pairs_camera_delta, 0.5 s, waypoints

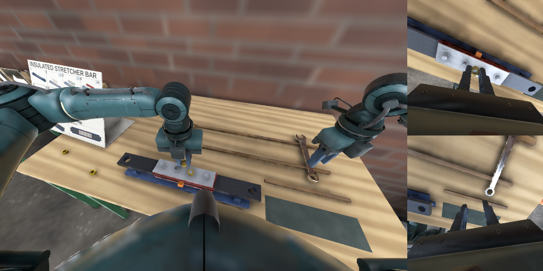R 330 73 391, 0 69 72, 97 -18 18, 34. L -60 80 415, -1 70 71, 100 6 -4, 18. Base. Head 0 46. Camera 458, 0 -70 -72

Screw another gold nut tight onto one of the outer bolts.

R: position x=+0 y=+0 z=+0 rotation rx=+0.0 ry=-0.2 rz=+0.1 | L: position x=+64 y=+3 z=-5 rotation rx=+0.4 ry=-9.0 rz=-9.7 grip=-18 | base forward=+1 left=+0 turn_left=+0.0
